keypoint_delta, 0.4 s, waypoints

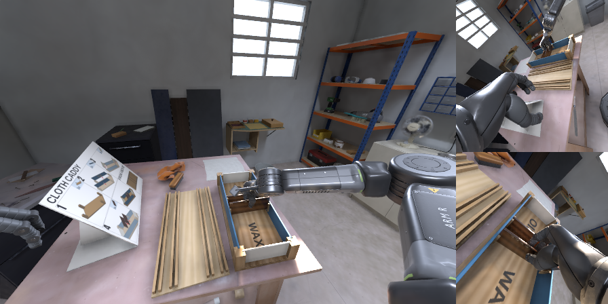R 95 459 461, 4 100 6, -23 -5 97, 0, tips 15 39 124, 26 54 125, 2 53 125, -10 43 55, -22 42 51. L -361 266 145, 14 98 16, -62 21 -75, 54, tips 15 -12 124, 24 -81 125, 6 -81 125, -10 -40 66, -21 -39 60. Base. Head -23 24. Camera 541, 1 44 90, 100 -1 0

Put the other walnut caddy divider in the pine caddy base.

R501533499500500496498500504t503529487i495486493m503485491r500500500l500500500 L500500500497501497503499504t500500500i500500500m500500500r500500500l500500500 B500500500
